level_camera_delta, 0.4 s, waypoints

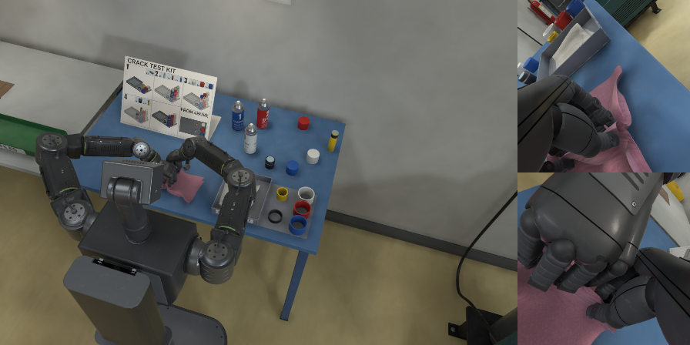R -264 1320 1068, 0 100 0, -95 0 32, 0, tips 14 30 105, 19 43 106, 4 42 105, -11 38 102, -23 40 91. L -282 1319 996, 0 100 0, -98 0 19, 0, tips 12 -30 105, 19 -43 106, 4 -42 106, -11 -39 103, -23 -40 92. Base. Camera 1356, 5 78 63, 100 -6 0

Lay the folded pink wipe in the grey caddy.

R500382499500500500499t500519493i499490496m500495498r500500500l500500500 L500383499500500500500t502482494i498511495m500505498r500500500l500500500 B500500500
